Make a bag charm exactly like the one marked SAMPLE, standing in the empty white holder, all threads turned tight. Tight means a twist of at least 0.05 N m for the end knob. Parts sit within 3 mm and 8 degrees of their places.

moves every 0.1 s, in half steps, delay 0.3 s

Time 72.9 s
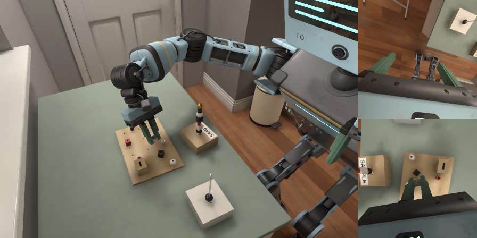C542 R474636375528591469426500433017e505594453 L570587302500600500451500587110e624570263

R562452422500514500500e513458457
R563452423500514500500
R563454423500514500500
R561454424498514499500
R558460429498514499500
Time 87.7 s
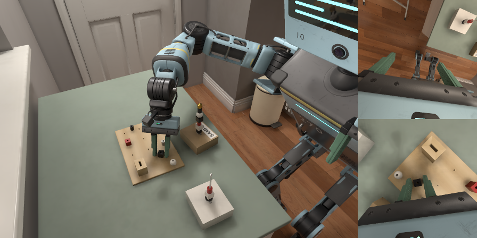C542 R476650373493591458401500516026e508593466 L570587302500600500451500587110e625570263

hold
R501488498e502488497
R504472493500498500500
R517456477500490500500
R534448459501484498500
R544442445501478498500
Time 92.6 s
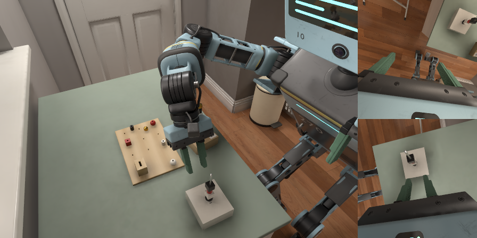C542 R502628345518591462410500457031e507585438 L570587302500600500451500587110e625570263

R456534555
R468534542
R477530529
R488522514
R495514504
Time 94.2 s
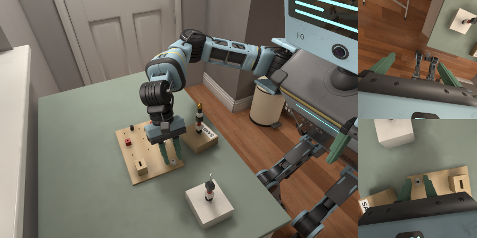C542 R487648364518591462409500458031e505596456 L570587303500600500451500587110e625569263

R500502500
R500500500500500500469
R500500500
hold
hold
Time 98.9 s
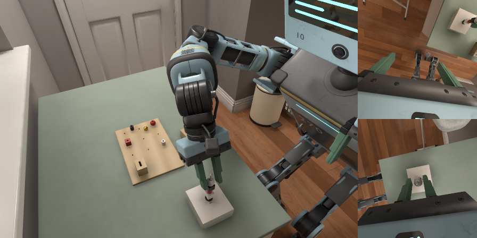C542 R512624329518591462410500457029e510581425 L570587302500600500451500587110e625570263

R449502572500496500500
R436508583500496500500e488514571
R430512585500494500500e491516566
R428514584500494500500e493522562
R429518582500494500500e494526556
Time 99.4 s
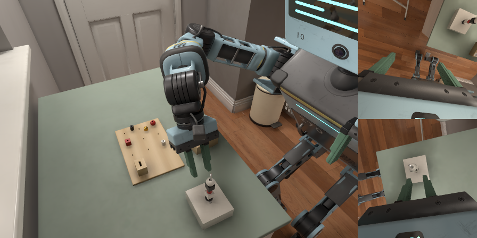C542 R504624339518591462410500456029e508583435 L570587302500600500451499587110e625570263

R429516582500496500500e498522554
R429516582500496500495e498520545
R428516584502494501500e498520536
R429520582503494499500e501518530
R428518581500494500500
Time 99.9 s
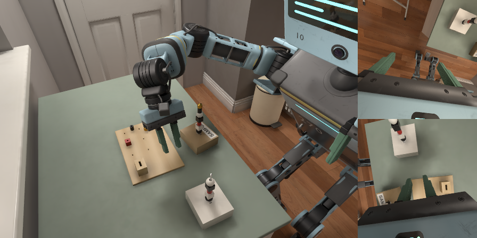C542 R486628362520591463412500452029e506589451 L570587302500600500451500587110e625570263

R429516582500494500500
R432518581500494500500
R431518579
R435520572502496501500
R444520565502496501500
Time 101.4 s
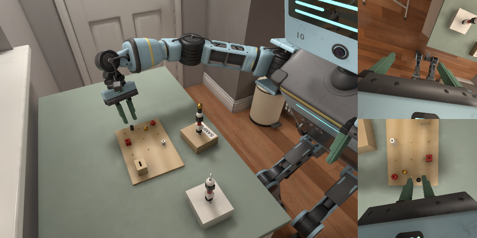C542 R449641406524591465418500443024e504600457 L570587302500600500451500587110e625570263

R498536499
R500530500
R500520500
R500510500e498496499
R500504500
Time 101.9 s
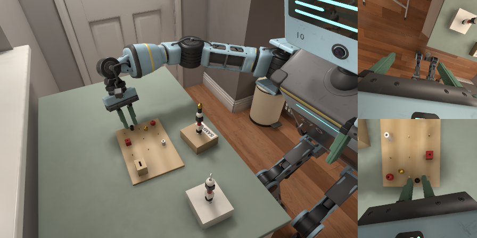C542 R448649406524591465418500443024e504604458 L570587302500600500451500587110e625570263

hold
hold
R499500502500500500476
hold
R500500500
hold
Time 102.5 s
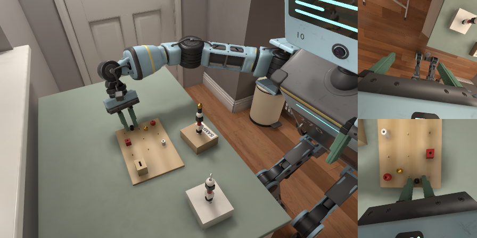C542 R448650406524591465418500443024e504603458 L570587302500600500451500587110e625570263

hold
hold
R501486498
R507472492500502500500
R523458471
R542454450500502500500
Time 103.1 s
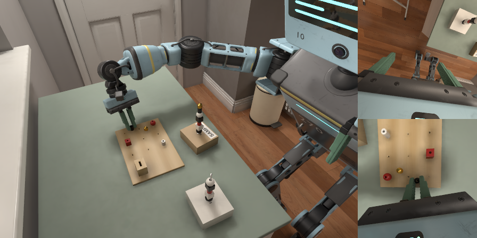C542 R448650406524591465418500443013e504603458 L570587302500600500451500587110e625570263

R556454433500504500500
R562460425500506500500
R564462426
R565462424500504500500e504470489
R566462422500504500500
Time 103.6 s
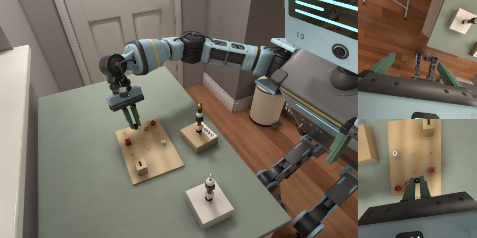C542 R456640396523591465417500445013e505598460 L570587302500600500451500587110e625570263

R566462422498506499500
R563462423498506499500
R563462423
R564462421500504500500
R563462423500506500500e506470456
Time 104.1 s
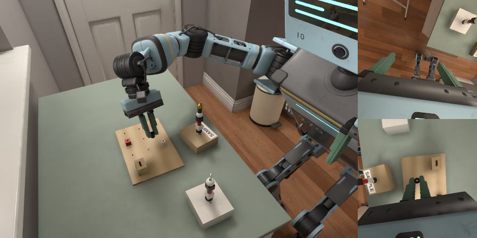C542 R475629373521591464414500449013e506590455 L570587302500600500451500587110e625570263

R564462426e509464450
R564462426500504500500
R562464425500506500500
R561466427
R559468430498504499500
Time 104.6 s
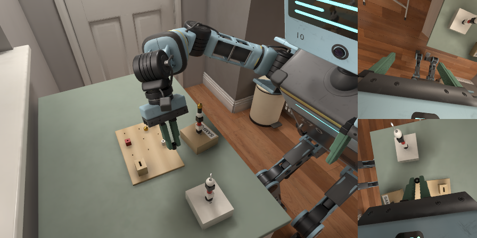C542 R492618352520591463412500452013e508582441 L570587302500600500451500587110e625569263

R555476434498504499500
R543488446500504500500e518480455
R530500462
R517506482
R506508494
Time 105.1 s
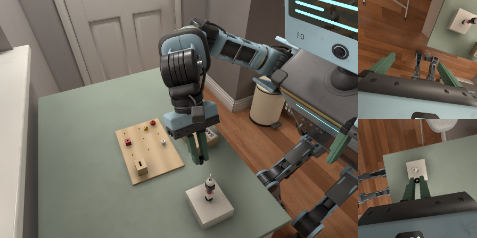C542 R507611335518591462410500456013e511577429 L570587302500600500451500587110e625570263

R500506500
R499504502
hold
hold
hold
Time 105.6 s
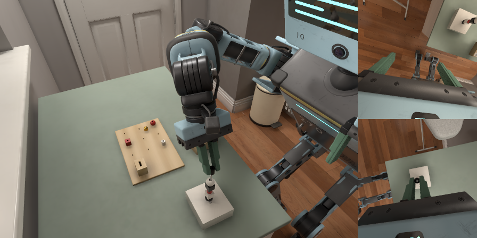C542 R511612330518591462410500457013e512576425 L570587302500600500451500587110e625570263

R500508500
R500516500
R500524500498500499500
R500528500
R500526500
R500518500
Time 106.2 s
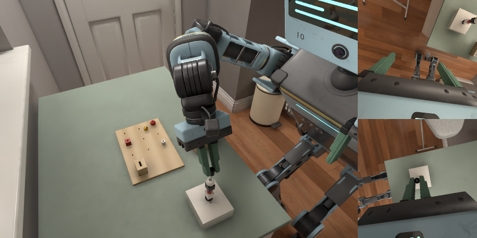C542 R511614330518591462410500457013e512577425 L570587302500600500451500587110e625570263

R500512500
R500506500500500500513
hold
hold
hold
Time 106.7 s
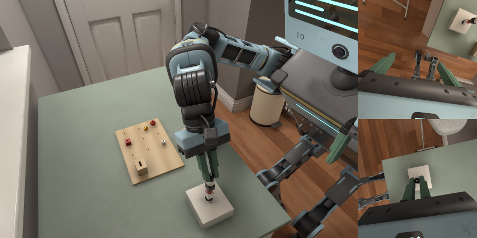C542 R511619330518591462410500457013e510580426 L570587302500600500451500587110e625570263

hold
hold
R492498514502500501500
R484498530502496501500
R467500555503486502500
R455506573507476504500e490508543
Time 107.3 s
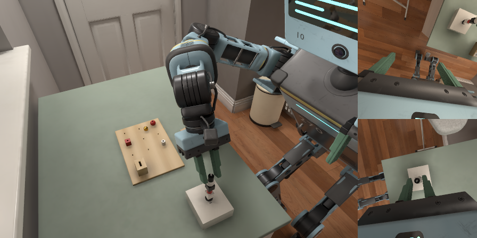C542 R511619330518591462410500457026e510580426 L570587302500600500451500587110e625570263

R449512579510470506500
R450516578510466506500
R450520573510464508500
R453520568509466509500
R453518568510466510500
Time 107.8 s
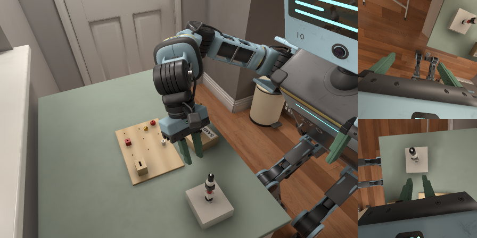C542 R501621347521593471419500441026e508581435 L570587303500600500451500587110e625570263

R453520568510466510500e497506521
R454520566509466509500e498506524
R453520568506466510500e496510528
R453520568506464510500e498508529
R454520566507464513500
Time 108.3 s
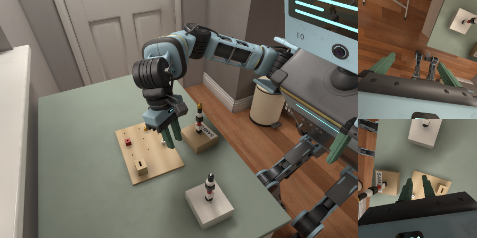C542 R487627367520597487445500417026e506586444 L570587302500600500451500587110e625570263

R454518566505466512500
R454520566505466512500
R452522565502466513500
R454522566502466513500
R453524568502466513500
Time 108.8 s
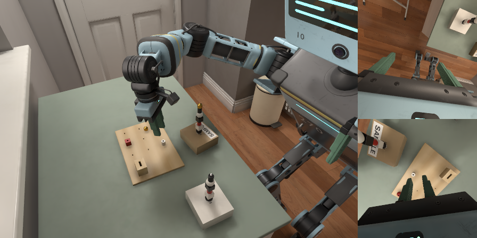C542 R474632386512599497475500403026e506589453 L570587302500600500451500587110e625570263

R456526563500468512500e505508540
R464528549500474509500e505510532
R476526535501482507500
R489522517
R495514504
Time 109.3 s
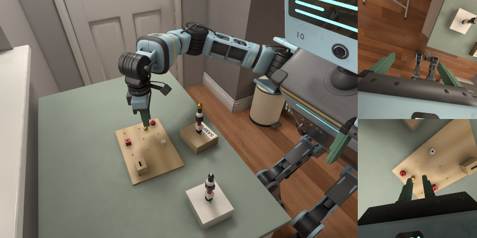C542 R463639402502600500504500400026e507593463 L570587303500600500451500587110e625570263

hold
R501502498500500500500
hold
R500500500
R500502500
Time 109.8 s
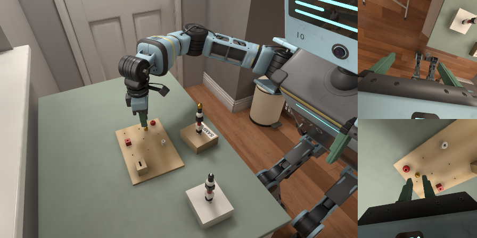C542 R461642404500600500508500400026e507594465 L570587302500600500451500587110e625570263

R500510500
R502520501
R502530501
R500534500
R500530500
R500520500
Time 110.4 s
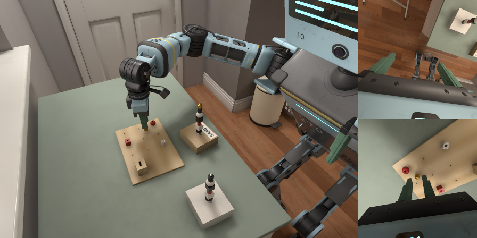C542 R461646405500600500508500400026e507596466 L570587302500600500451500587110e625570263

R500510500
R500506500
hold
hold
R500500500500500500474
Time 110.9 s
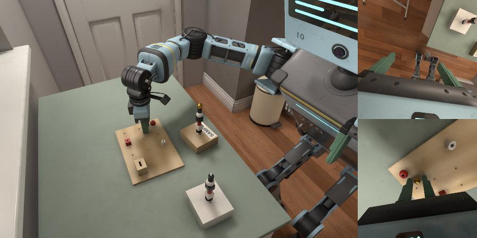C542 R461651404500600500508500400026e507598466 L570587302500600500451500587110e625570263

hold
hold
hold
hold
hold
R501484498500498500500
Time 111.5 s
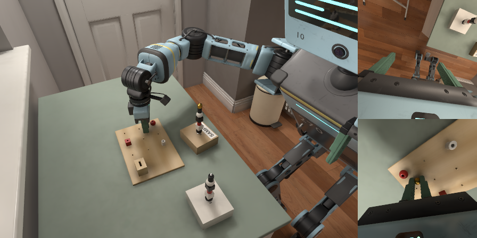C542 R461651404500600500508500400015e507598466 L570587302500600500451500587110e625570263

R505468491500496500500
R522456469500490500500
R538452443500482500500e499470470
R551452425500474500500
R556454419500472500500
R558458416500472500500
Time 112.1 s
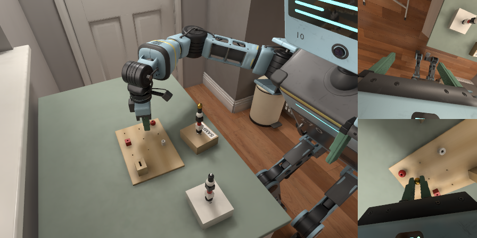C542 R466643398500600500516500401015e506594462 L570587303500600500451500587110e625569263

R556458416500472500500
R558456416501472498500e504468431
R558456416499472497500
R557458417498472499500
R556458416500472500500
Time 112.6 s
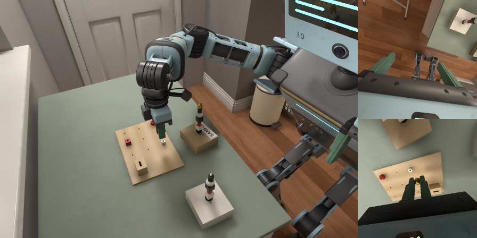C542 R481631375500600500541500409015e506587446 L570587302500600500451500587110e625570263

R556458415500472500500
R557458417500472500500
R557458417498472499500e529474422
R556460419500472500500
R553464422499474502500
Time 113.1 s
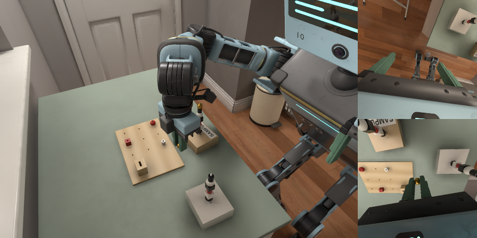C542 R494620355500600500561500421015e509582430 L570587302500600500451500587110e625570263

R549472429499476502500
R538486443500480500500
R528498458498486499500
R514506478498492499500
R504506493
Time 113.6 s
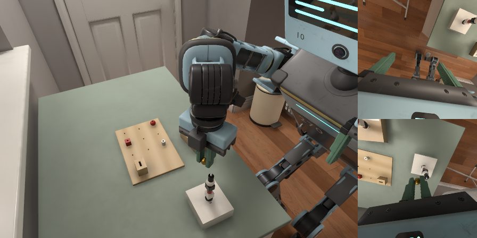C542 R509611333500600501580501440015e519577406 L570587302500600500451500587110e625570263

R500506500
R500504500
hold
hold
R499506502
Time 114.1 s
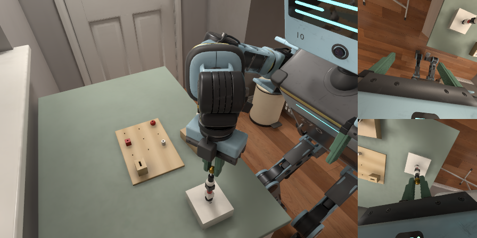C542 R511612330500600500582500442015e520577403 L570587302500600500451500587110e625570263

R499510502
R499510502
R500506500
R500504500
R500504500
hold
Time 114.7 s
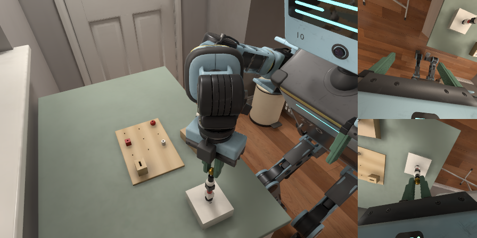C542 R511614330500600500582500442015e520578404 L570587302500600500451500587110e625570263

R500502500
R500502500
hold
R500504500
R500504500
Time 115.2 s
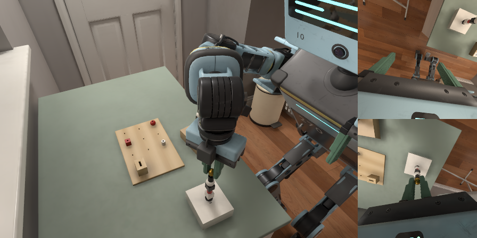C542 R511615330500600500582500442015e519579404 L570587302500600500451500587110e625570263

R500504500
R500504500
hold
hold
R498506499500544500500
R498506499500588500500e505486503
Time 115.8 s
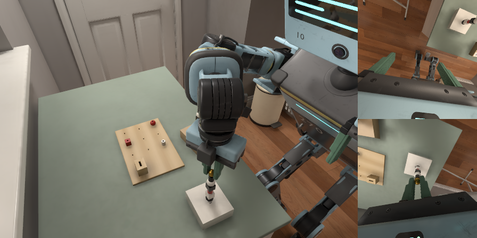C542 R511615330500600500582500442015e519579404 L570587302500600500451500587110e625570263

R500506500502608501500
R500504500502610501500
R498504499502608501500
R497504501500608500500
R499504502500610500500e506484506
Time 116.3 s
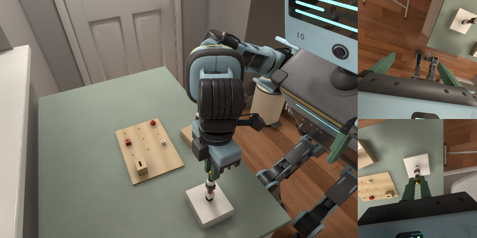C542 R511615330500600500533500406015e520577405 L570587302500600500451500587110e625570263

R499504502502610501500
R500504500502608501500
R500504500502608501500
R500504500500608500500e511482501
R500504500500608500500
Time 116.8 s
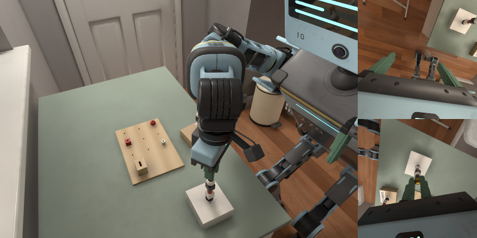C542 R511615330500600500432500427015e522573405 L570587302500600500451500587110e625570263

R500504500502610501500
R500504500502606501500
R500504500502608501500e516480500
R498504499499608502500
R498504499501608503500
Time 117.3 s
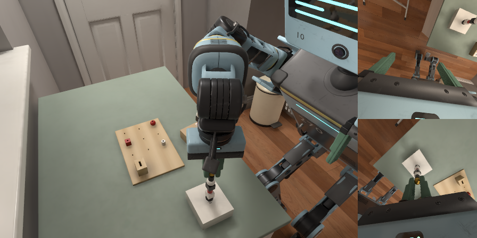C542 R511616330500600500402500518015e525568405 L570587302500600500451500587110e625570263

R500504500502608501500
R500504500500606500500e507492499
R499504502500604500500
R500504500500602500500e498502499
R500504500502602501500
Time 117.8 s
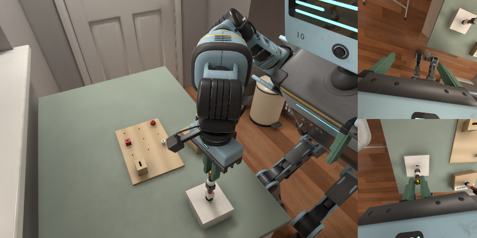C542 R511616330500600500453500588015e528565405 L570587302500600500451500587110e625570263

R500504500502604501500e498504499
R500504500500604500500
R500504500500602500500e497504501
R500504500500602500500
R500502500500590500500e501498498
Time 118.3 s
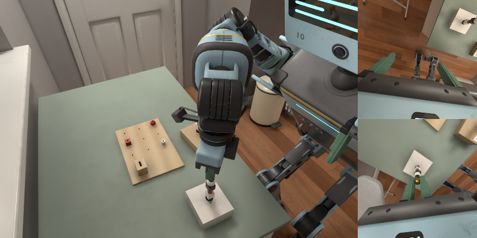C542 R511616330500600500544500590015e529564405 L570587302500600500451500587110e625570263

R500504500500570500500e493506501
R500504500500544500500
R500502500500518500500
R500502500500504500500
hold
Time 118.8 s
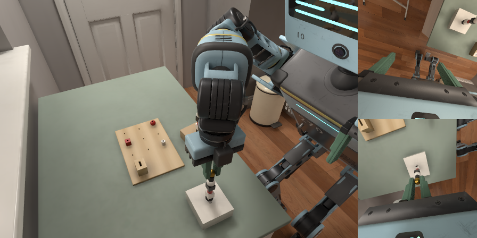C542 R511616330500600500595500532015e528564405 L570587302500600500451500587110e625569263

R500502500500500500510
R500504500500500500508
hold
hold
R500498500
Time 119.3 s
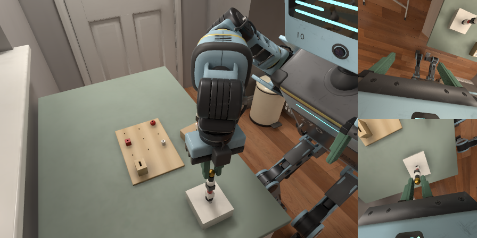C542 R511616330500600500596500527023e528564405 L570587302500600500451500587110e625570263

R500498500500472500500
R501500498500430500500e477528501
R500502500501404498500
R499502502501396498500
R500500500500394500500
R500500500500396500500
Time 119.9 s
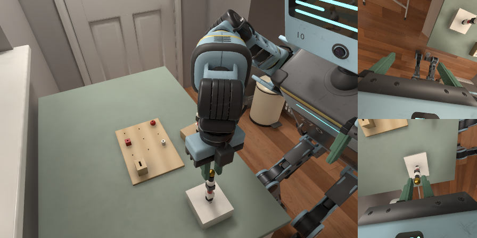C542 R511616330500600500582500558023e525569405 L570587302500600500451500587110e625570263

R500500500500396500500
R500500500500396500500
R501500498500394500500
R501500498500394500500
R500500500501396498500
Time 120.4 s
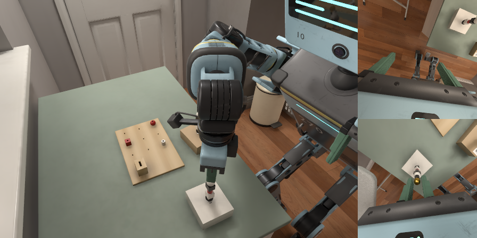C542 R511616330500600500508500600023e522572405 L570587302500600500451500587110e625570263

R500500500501396498500
R500500500498394499500e496506500
R500500500498396499500
R500500500500396500500
R500502500500394500500e497508498
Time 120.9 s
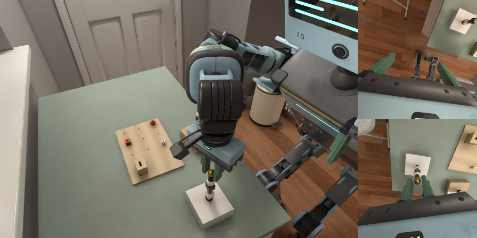C542 R511616330500600500416500554023e520577404 L570587302500600500451500587110e625570263

R500500500500394500500
R502500501501396498500
R500500500501394498500
R500500500500394500500
R500500500498396499500
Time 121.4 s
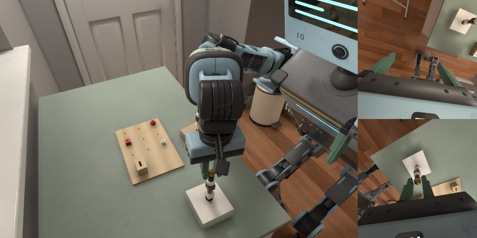C542 R511616330500600500405500470023e519579404 L570587302500600500451500587110e625570263

R500502500498394499500
R500500500500396500500
R500500500500396500500e499504497
R500500500500394500500
R500500500500394500500
